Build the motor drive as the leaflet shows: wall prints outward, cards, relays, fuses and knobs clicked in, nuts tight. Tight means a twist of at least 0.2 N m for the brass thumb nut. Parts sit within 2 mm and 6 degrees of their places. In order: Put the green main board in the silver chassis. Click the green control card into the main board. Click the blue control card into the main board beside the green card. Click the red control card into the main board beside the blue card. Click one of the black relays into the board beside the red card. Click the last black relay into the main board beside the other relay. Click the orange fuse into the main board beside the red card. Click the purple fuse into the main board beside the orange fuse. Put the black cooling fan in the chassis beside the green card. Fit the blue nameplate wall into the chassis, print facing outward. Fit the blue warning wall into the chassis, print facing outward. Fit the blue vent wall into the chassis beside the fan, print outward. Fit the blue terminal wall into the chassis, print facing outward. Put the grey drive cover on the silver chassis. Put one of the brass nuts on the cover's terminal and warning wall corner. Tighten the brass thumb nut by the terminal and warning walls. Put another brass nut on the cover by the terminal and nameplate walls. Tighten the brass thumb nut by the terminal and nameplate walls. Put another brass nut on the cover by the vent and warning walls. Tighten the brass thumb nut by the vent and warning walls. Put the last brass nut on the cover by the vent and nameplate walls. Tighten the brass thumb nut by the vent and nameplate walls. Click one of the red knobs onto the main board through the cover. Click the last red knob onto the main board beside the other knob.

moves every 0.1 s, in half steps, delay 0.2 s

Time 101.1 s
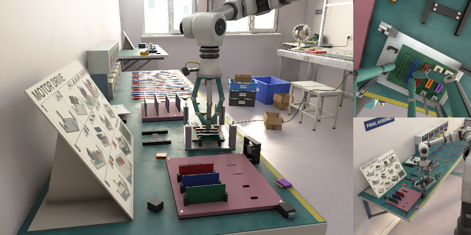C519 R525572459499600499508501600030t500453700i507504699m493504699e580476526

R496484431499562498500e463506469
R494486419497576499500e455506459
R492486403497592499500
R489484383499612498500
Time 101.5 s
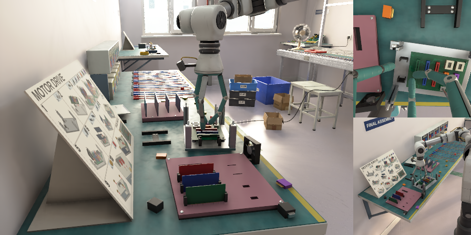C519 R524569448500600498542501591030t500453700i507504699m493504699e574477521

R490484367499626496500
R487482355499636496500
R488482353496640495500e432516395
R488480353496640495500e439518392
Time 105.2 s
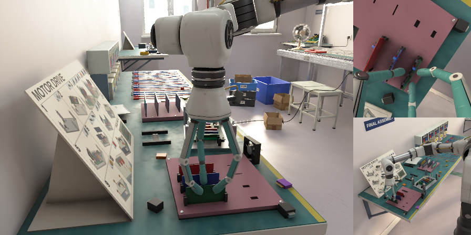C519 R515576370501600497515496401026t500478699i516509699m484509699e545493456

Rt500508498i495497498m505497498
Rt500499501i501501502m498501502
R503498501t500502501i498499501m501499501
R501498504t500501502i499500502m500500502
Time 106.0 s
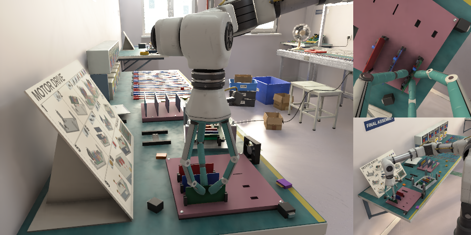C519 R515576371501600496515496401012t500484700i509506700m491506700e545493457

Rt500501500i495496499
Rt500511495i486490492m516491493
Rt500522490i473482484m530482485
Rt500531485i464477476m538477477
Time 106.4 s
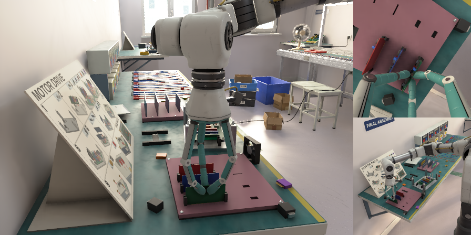C519 R515576371501600496515496401007t500488700i506505701m491506700e545493457

Rm534478479
R504494499i465477477
R504480499t500528487i465476477
R504462499m533477480
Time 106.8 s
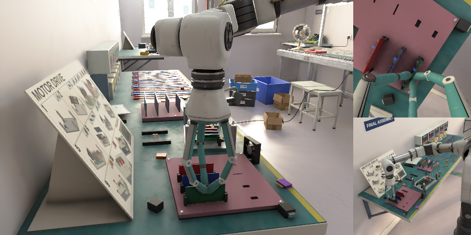C519 R515576371501600496515496401001t500491698i503504699m496504698e545493457

R502440499
R503428503
R504432518502502499500
R508446533i465477477m534478479
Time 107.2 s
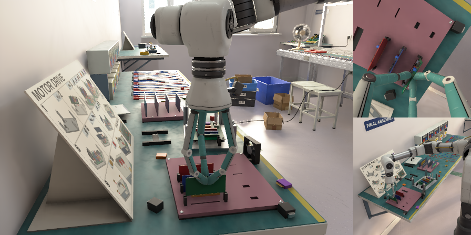C519 R515570371500600496515496401001t500491698i503504699m496504698e544491457

R510462550502504499500
R511474560
R512482566
R512488572500504500500
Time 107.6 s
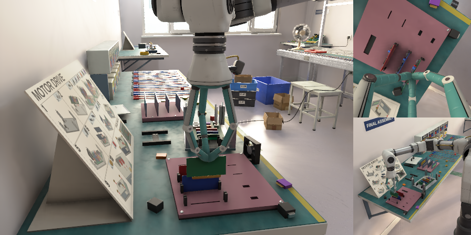C519 R516561377501600497513497401000t500493697i503503699m497503698e544486462

R513488587502504499500
R516488607502506499500e528484598
R519486627502506499500
R522486641503508501500
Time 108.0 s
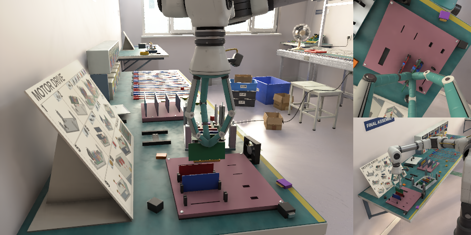C519 R518559391500600497511497401000t500493697i503503699m497503698e546485475

R521486639504506500500
R520486629504506499500
R518488613504506499500
R516492603
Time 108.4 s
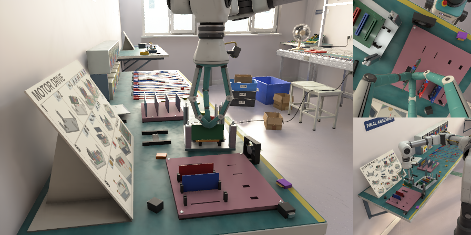C519 R521557415500600498507498400000t500493697i503503699m497503698e554482496

R516496596502504499500
R516500594502504499500
R513508593502506499500
R514518591
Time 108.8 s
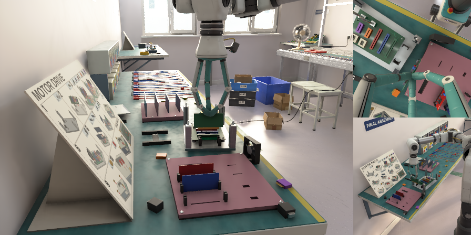C519 R523556433500600499504499400000t500493697i503503699m497503698e564479510

R512536579502504499500
R511550564503504501500
R508554540
R504548518
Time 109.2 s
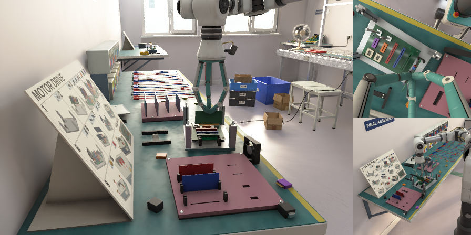C519 R525560449500600500501500400000t500493697i503503699m497503698e574478521

R503530503
hold
hold
hold
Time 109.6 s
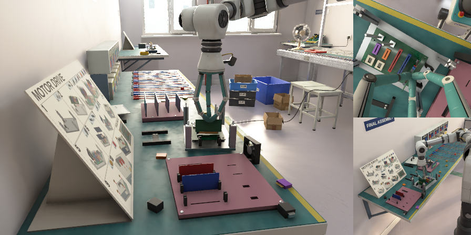C519 R526568452500600501500501400000t500493697i503503699m497503698e577480523

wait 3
Re501492502
hold
R501496497
hold
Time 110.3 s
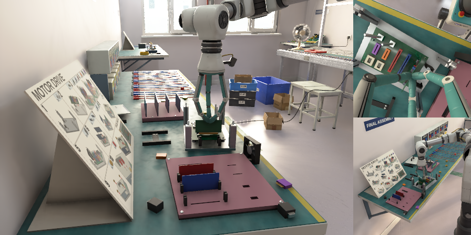C519 R526568452500600501500501400000t500493697i503503699m497503698e576479523

hold
R502502499499492503500
R502506499499484503500
R503508501499484503500
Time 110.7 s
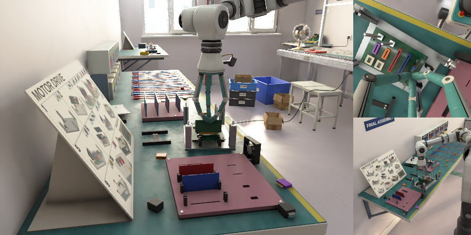C519 R525568452500600501500501400000t500493697i503503699m497503698e576479523

R504508499
R504516499
R504524499
R502524499m534480479
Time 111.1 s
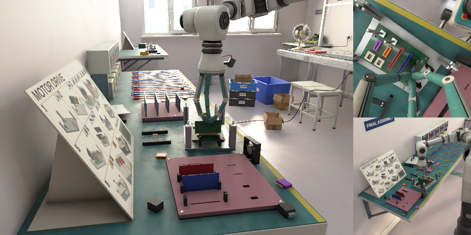C519 R525569452498600500508500400000t500493697i503503699m496503698e577479523

R504526500
R503534501
R503536501
hold
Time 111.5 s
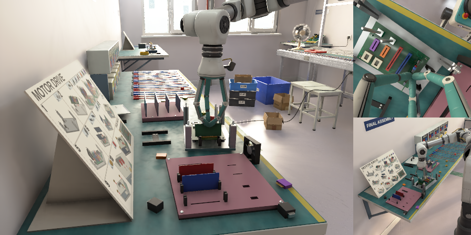C519 R525572452498600499508499400000t500494696i503504698m496503698e577480523

hold
R505520502
R506510504
R505506502t500525490
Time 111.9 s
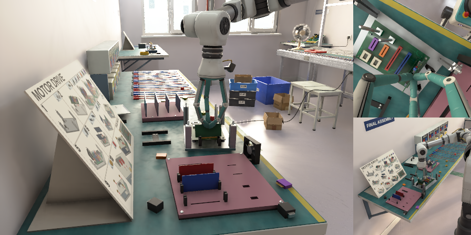C519 R525572452498600499508499400000t500495695i503506699m497506698e577480523

hold
R504506500
hold
hold
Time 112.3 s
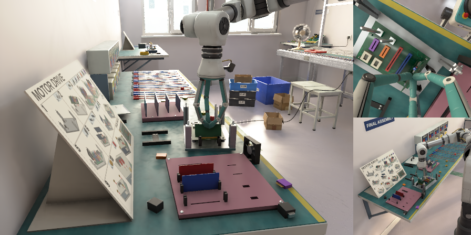C519 R525572452498600499508499400000t500494696i503505699m496505698e577480523

R504498499
R504490499500500500500
R502482499
R502478499m534481480
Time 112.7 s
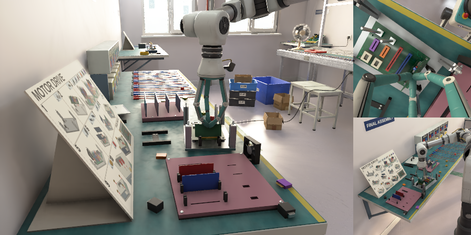C519 R525572452498600499508499400000t500494696i503504699m496504698e577480523

R501480497
R503486497
hold
Rt500491504i500499501m497503502
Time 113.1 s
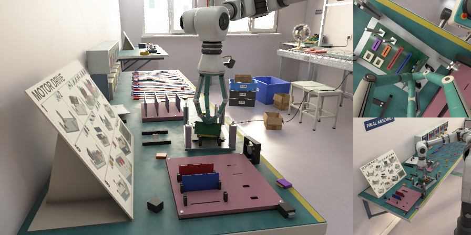C519 R525569452498600499508499400000t500496696i503502698m496502698e577479524

Rt500499502i492495497m508497498
Rt500511496i478486488m522488489
R497496499508498505500t500498502i498499500m501501501
R493494498517498511500t500501502m503500501
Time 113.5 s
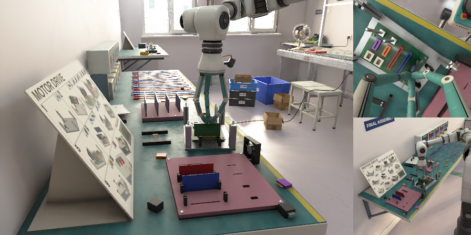C519 R525569452498600499508499400000t500492698i504502699m495502699e577479524

Rt500500502
Rt500504500
Rt500504498i493496497m507497497
Rt500514494i480489490m519490491
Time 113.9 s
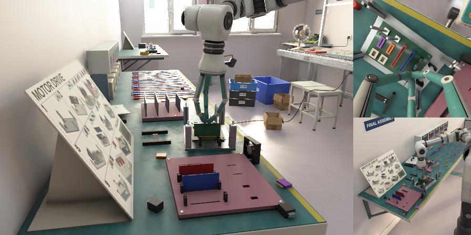C519 R524568452494600506509506401000t500492700i505502701m495502700e575479522

R502496499498500501500t500510496i485491493m515492493
R502490499496502500500t500503498i493496496m506497496
R503484503489502498500t500492500i506504498m495504498
R505488507482504496500t500486501i513507499m488508500
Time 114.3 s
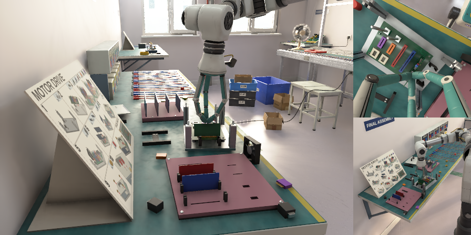C519 R524568452494600506509506401000t500494699i504502700m495502700e575479522

R505494509475506494500m488507501
R505498509470508494500i508505501m492505501
R503498509468508493500
R503500509469508492500
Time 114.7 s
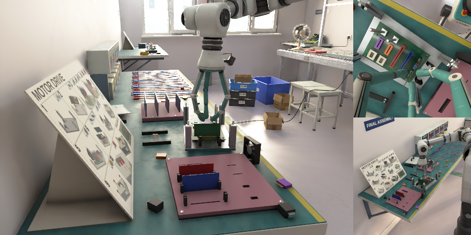C519 R524567453496600494506495400024t500481699i516509699m484509699e579478525

R501500508475506494500
R501498504484504497500
hold
hold
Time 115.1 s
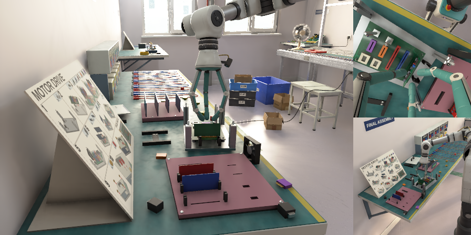C519 R524567454500597478501478403026t500480700i516510699m483510699e586477530

hold
R502510495
R504522492
R503530490
R502530489
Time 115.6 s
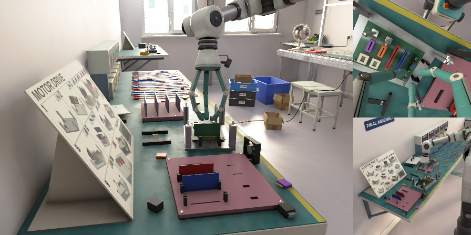C519 R524567454500597476501476403026t500480700i516510699m483510699e587477531

R504520492
hold
R503500497500500500500
hold
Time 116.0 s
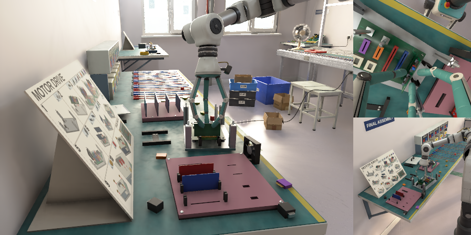C519 R525573452500597476501476403026t500480700i516510699m483510699e586479530

hold
R503498501t500505500i496498500m504498500
R501498504
Rt500505500i496498500m504498500
Rt500505500i496498500m504498500
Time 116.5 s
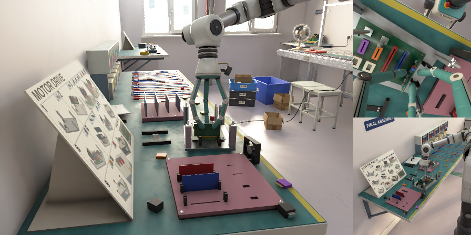C519 R525573452500597476501476403025t500481700i516509699m484510699e586479530

Rt500505500i496498500m504498500
Rt500505500i496498500m504497500
Rt500501500i496497500m504497500
Ri500499500m504497500
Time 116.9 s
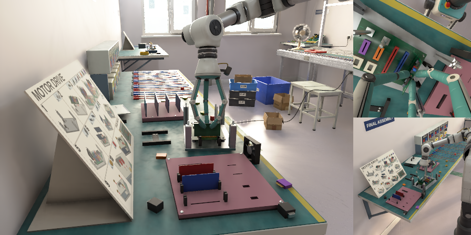C519 R524573453500597476501476403012t500488700i511507699m489507699e586479530

Rm505497500
Rm505497500
Rm505496500
Rt500508497i491495497m509494496
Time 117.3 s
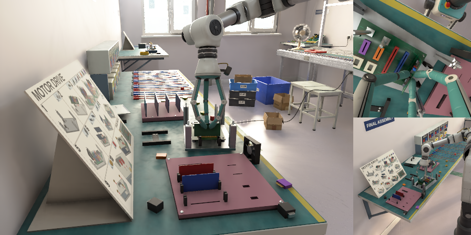C519 R524573453500597476501476403009t500488700i509506700m492505700e586479530

Rt500520492i477486489m522486487
Rt500531486i465480480m534479478
Rt500532485i466479480m535477477
hold
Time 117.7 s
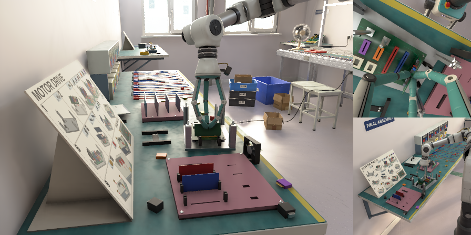C519 R524573453500597476501476403003t500489699i506504698m496504700e586479530

Ri466479480
Rt500530487
hold
R504494499
R504486499
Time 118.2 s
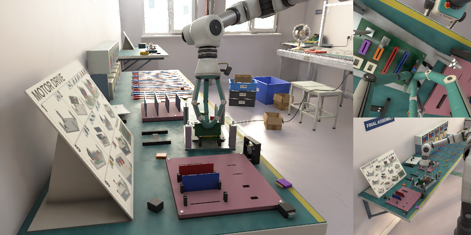C519 R524573453500597476501476403001t500491698i505504698m498504699e586479530

R503476497
R503474497506502500500
R504478494515504499500
R505486492523504498500
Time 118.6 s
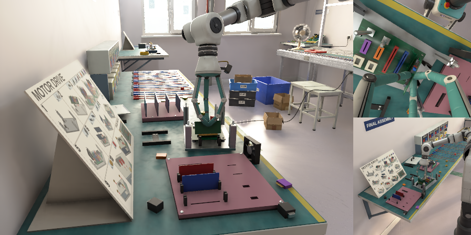C519 R525571452500597476500476403001t500491698i505504698m498505699e586478530

R505492490529506498500
R507496491532506499500
R505496492530506500500
hold
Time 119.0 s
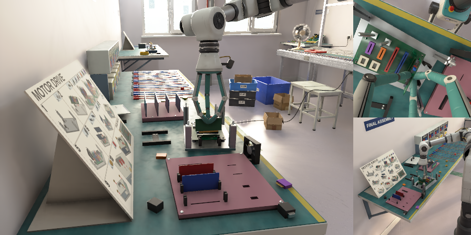C519 R525569452501599489497489401001t500491698i505504698m498504699e582479527

hold
hold
hold
hold
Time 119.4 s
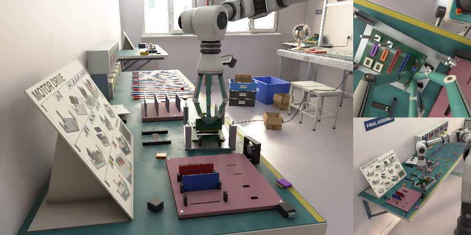C519 R525569452500600499495500400001t500491698i505504698m498505699e577480523

R504502499501502502500
R504506499
R504514499501502502500
R502518499
R501522497
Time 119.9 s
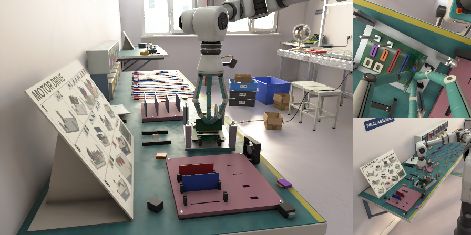C519 R525570452500600500495500400001t500491698i505504698m498505699e577480523

R502522499
R504526499
R504532500
R503532501
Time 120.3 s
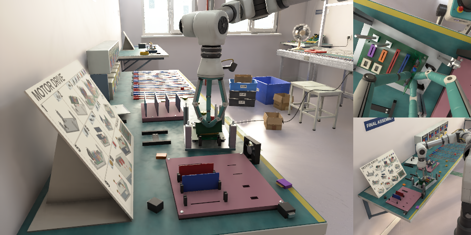C519 R525572452499600500494500400000t500491698i505504697m498504699e577481523

R503530501t500529487m534477478
R503520501i467479480
R503510503
R503508503
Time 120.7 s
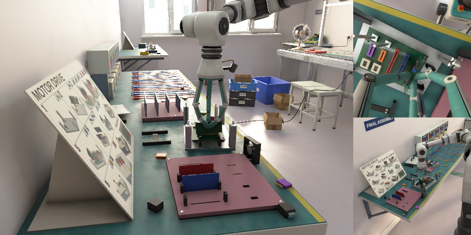C519 R525572452499600500494500400000t500492697i504505697m498505698e577481523

hold
hold
R504504500
R504498499
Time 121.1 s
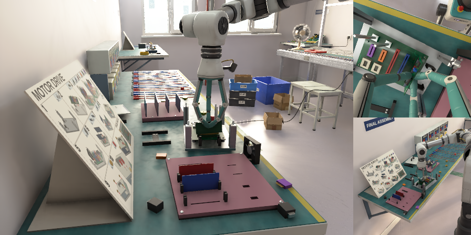C519 R525572452499600500494500400001t500492697i504505697m498505698e577481523

R504496499501500502500
R504494500497502503500
R504492500496502506500
R505492502496502506500
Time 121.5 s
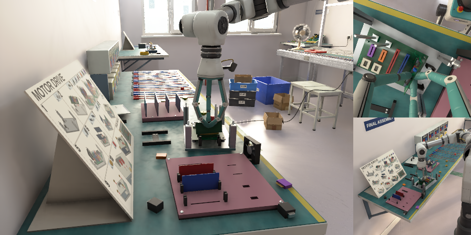C519 R525572452499600500494500400001t500492697i505505698m498505699e577481523

hold
hold
hold
hold
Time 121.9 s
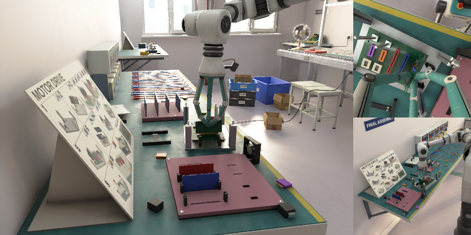C519 R525571452496600497493497400001t500492697i505505698m498505699e579480525

hold
hold
hold
R504498500
hold
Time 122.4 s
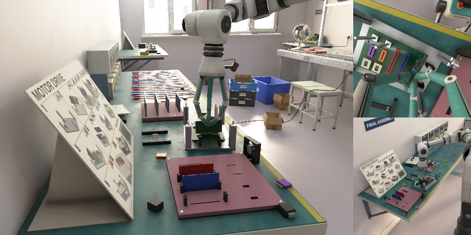C519 R525571452496600497493497400001t500492697i505505698m498505699e579480525

hold
hold
R501498497502502499500t500531486i465478478m536475476
R499496498502504499500t500532485i463477476m537474474
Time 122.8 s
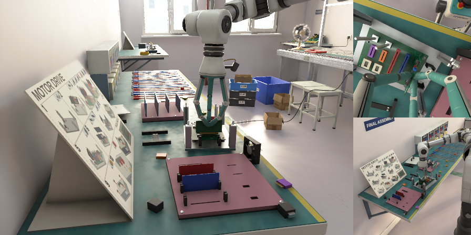C519 R525571453496600497493497400001t500492697i505505698m498505699e579480525

Rm538474474
R501498497502502499500
hold
R502502499e497494499
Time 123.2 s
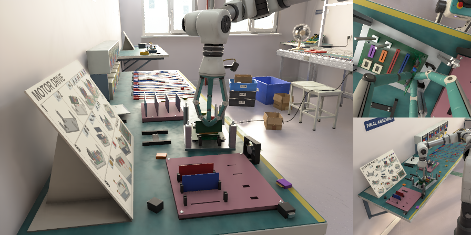C519 R525571453497600498491498400001t500492697i505505697m498505699e579480525

R502510499
R502516499
R504522499
R502528499t500532485
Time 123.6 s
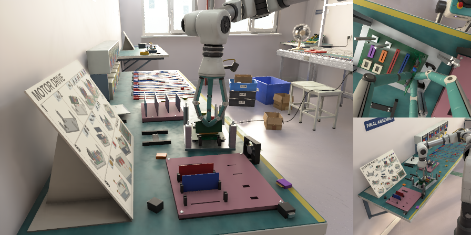C519 R525572453497600499491498400000t500492697i505505697m498505699e578480524

R504532500
R504538500
hold
hold
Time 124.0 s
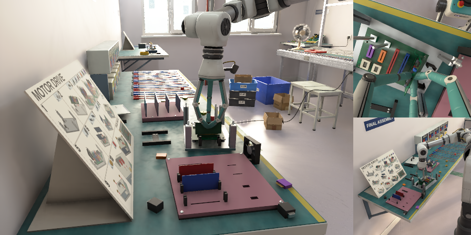C519 R525573452496600499491498400000t500492697i505505697m498505698e578480524

R503518501
R503508501i463476477
R503506501
hold
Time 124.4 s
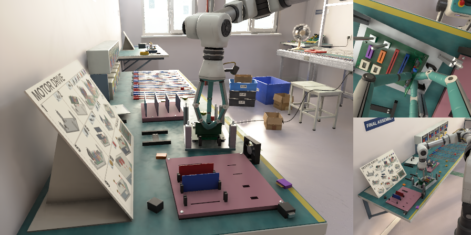C519 R525573452496600499491498400000t500493697i505505697m498506698e578480524

hold
R504506499
R504502499
R502500499
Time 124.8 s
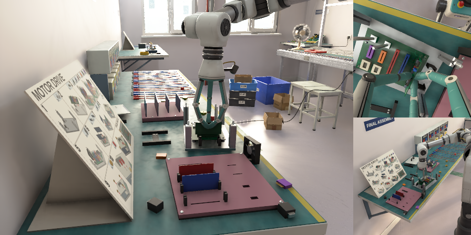C519 R525573453497600498491498400001t500493697i505505697m498506698e578480524

R502500499
hold
hold
R504498499
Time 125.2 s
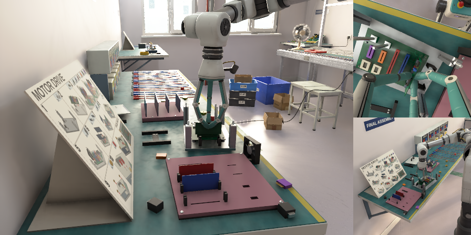C519 R525573453497600499491498400001t500493697i505505697m498506698e578480524

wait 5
Rm537474474
Ri464476477m536474474
Rt500523490i475483485m526481483
Rt500507498i494495497m506494497
R502500499t500499500i503500500m497500500
Rt500499500i504500500m495500500
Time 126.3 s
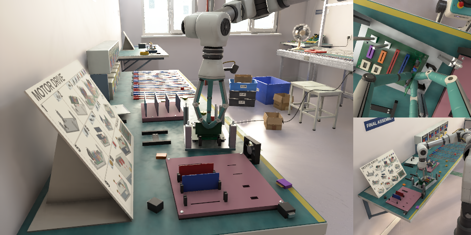C519 R525573453497600499491498400001t500492697i505505697m498506698e578480524

Rt500498500i505500500m495500500
Rt500498500i504500500m495500500
R501498497t500497499i504501500m496501500
Ri501501500m498501500
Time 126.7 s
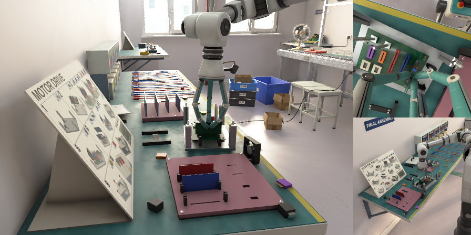C519 R525573453497600499491498400007t500490697i508506697m495507699e578480524

Rt500499500m500501500
Rt500500501i500501500m497501500
Rt500499502i502501502m494501501
Rt500498502i503501502m494500501
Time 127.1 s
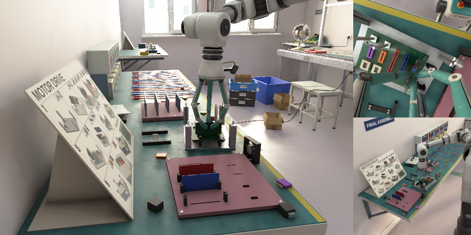C519 R525573453497600499491498400013t500487697i511507697m492509699e578480524

Rt500498502
Rt500498501
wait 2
R504480499t500498500i502501500m498501500
R503462497t500498500
